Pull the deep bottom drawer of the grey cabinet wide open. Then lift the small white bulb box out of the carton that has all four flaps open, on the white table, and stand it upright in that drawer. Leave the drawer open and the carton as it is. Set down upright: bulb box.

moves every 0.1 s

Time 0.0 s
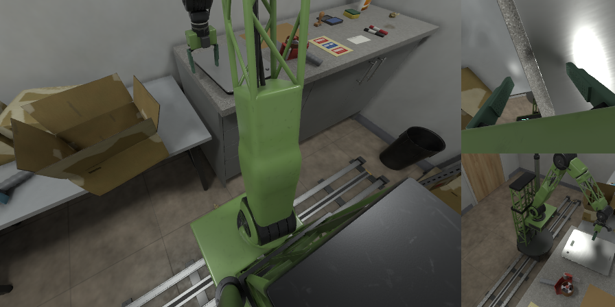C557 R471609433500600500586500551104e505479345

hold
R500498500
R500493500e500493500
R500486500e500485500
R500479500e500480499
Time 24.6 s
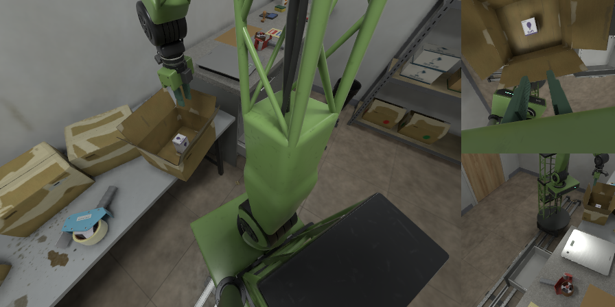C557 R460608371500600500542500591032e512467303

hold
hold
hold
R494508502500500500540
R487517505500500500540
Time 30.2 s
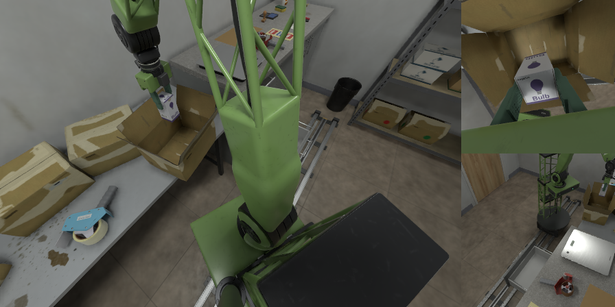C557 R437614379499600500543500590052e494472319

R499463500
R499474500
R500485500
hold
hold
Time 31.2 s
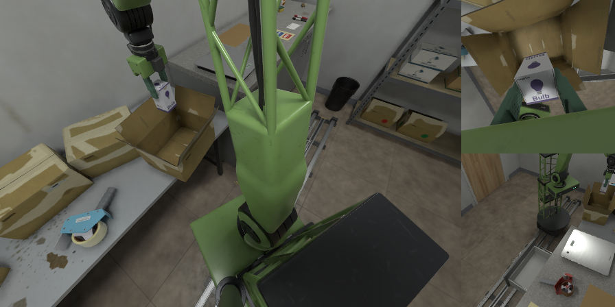C557 R437604379500600500543500590052e500470312

B500500472
B500500463
B500500454
B500500446
B500500439
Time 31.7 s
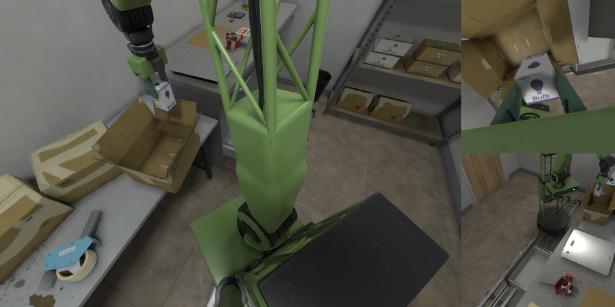C557 R437604379499600500543500590052e500470312

B500500433
B500500428
B500500425
R500500500501500499500 B500500422
B500500420
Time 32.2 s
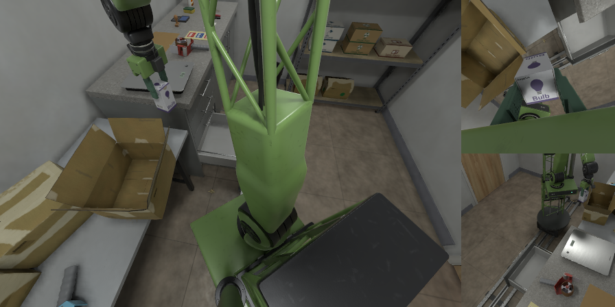C557 R437604379500600500543500590052e498470311

B500500419
B500500420
B500500422
B500500425
B500500429
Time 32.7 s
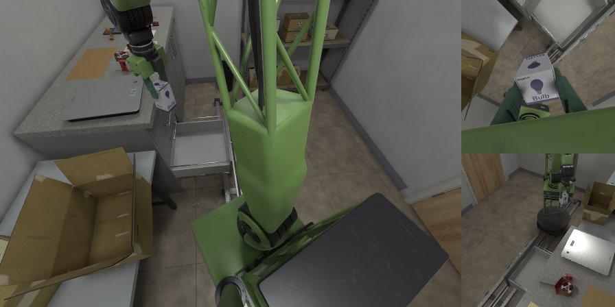C557 R437604379500600500543500590052e498470311

B500500435
B500500441
B500500448
B500500456
B500500465
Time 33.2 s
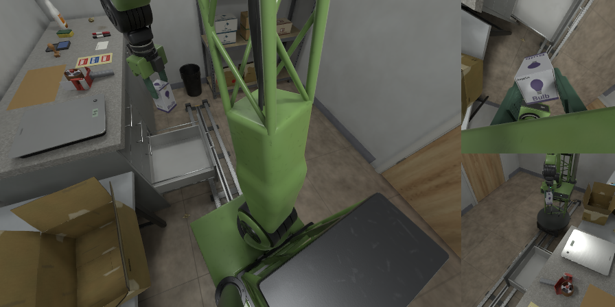C557 R437604379500600500543500590052e500470312

B500500474
B500500483
hold
hold
hold
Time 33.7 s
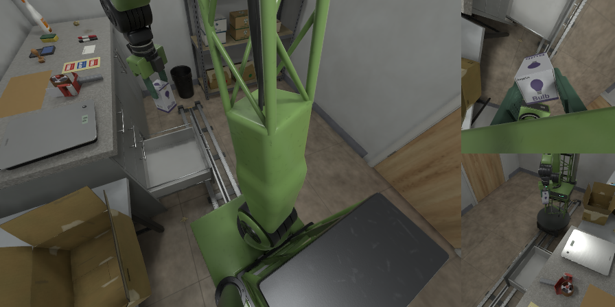C557 R437604379500600501543499590052e500470312

hold
hold
R496510504
R492522510
R487534516
R485541519
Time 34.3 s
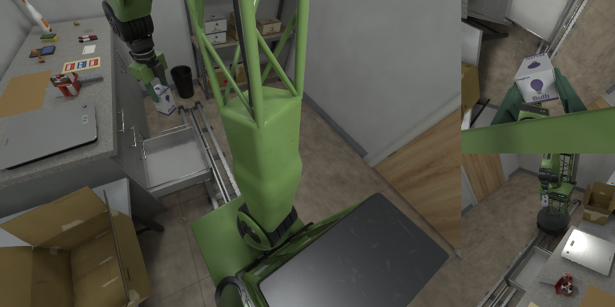C557 R434613383500600500543500590052e493473319

R483546521
R483548521
R483547521
R482547521
R482548521
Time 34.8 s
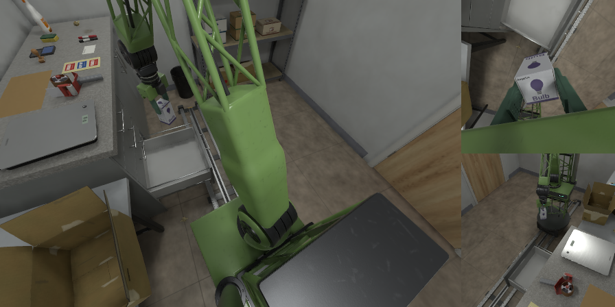C557 R424638394501600500543500590052e473485341

R483548521
R483547521
R482547521
R482547521
R483547521
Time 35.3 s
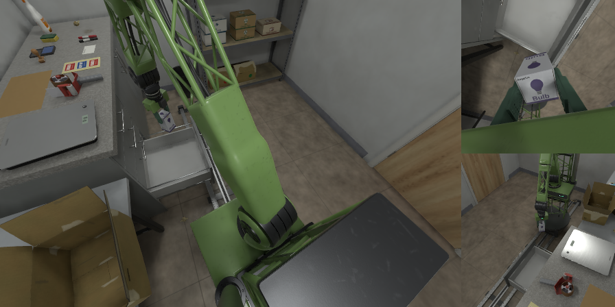C557 R415665406501600500543500590052e455503361

R484548520
R484548520
R484549519
R485549518
R486550518
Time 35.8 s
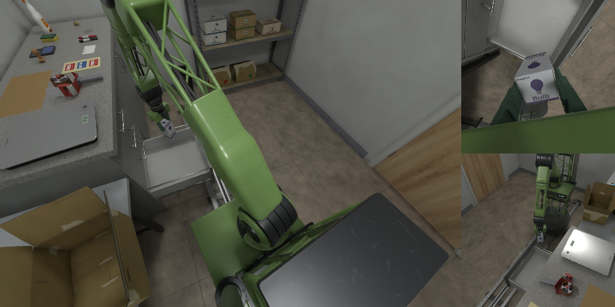C557 R407689415501600500543500590052e440525378

R487550517
R487550516
R488551514
R489552513
R490553512
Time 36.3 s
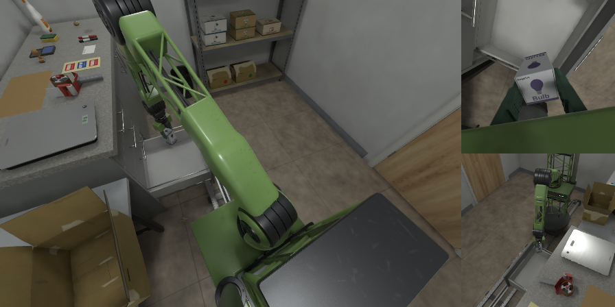C557 R399720425501600500543500590052e429550391

R492553511
R493553510
R494553508
R494553507
R496554505
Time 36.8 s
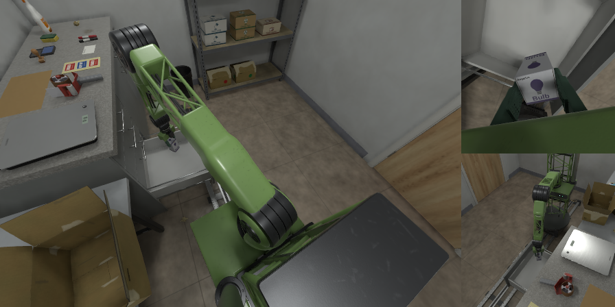C557 R395746429501600500543499590052e420577401

R497554504
R498554503
R499554501
R500555500
R500555500
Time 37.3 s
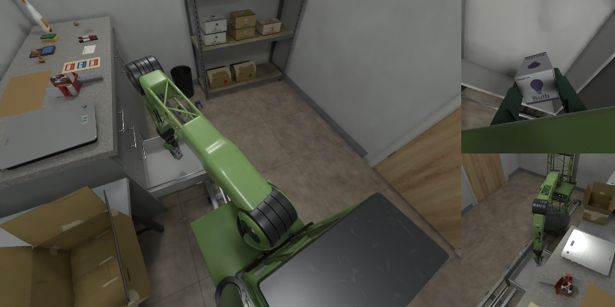C557 R394779431501600500543499590052e415605407

R501555500
R501554501
R500553501
R500551500
R500542500
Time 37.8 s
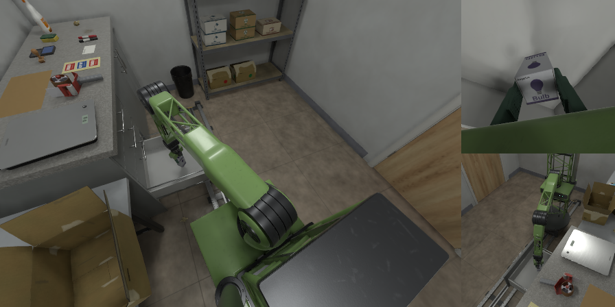C557 R394809431501600500543499590052e413634409

R500531500
R500520500
R500513500
R500509500
R500508500
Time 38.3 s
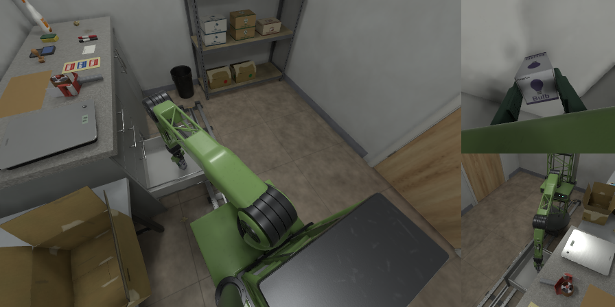C557 R394820431500600501543499590052e413645409

R500506500
hold
hold
R500500500
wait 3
R500500500500500500529
hold
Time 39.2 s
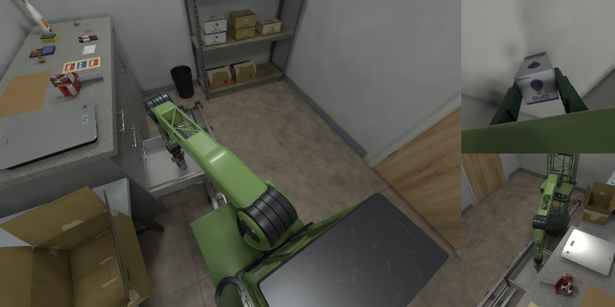C557 R394821431500600501543499590058e413646409

hold
hold
hold
hold
R500496500
R500487500
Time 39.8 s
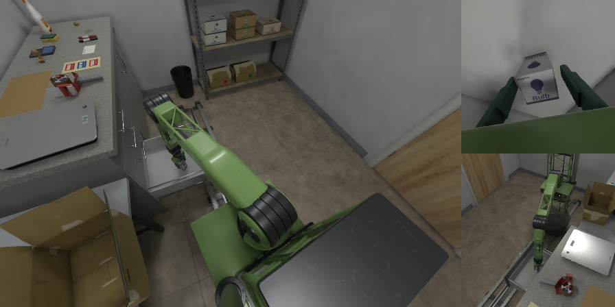C557 R394821431500600501543499590081e413645409

R500475500
R500462499
R500453499
R500449500
R500449500
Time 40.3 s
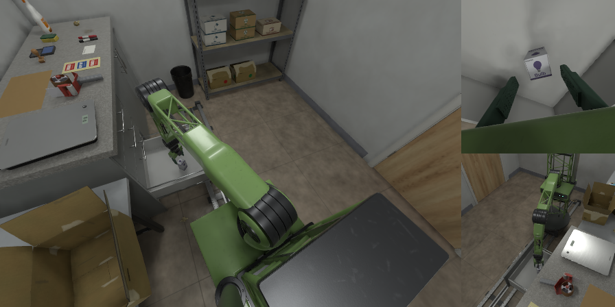C557 R394800431500600501543499590081e413625409

R500448500
R500450500
R500453500
R500460500
R500471500
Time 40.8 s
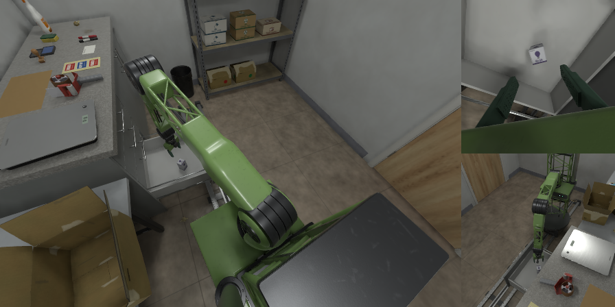C557 R394774431500600501543499590081e416599406

R500483499
R500492500
hold
hold
hold
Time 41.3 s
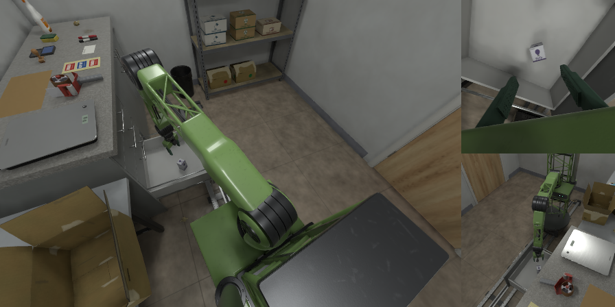C557 R394769431500600501543499590081e417595405

hold
hold
hold
hold
hold
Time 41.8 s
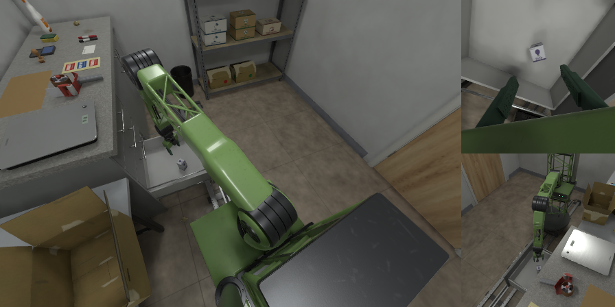C557 R394769431500600501543499590081e417595405

done
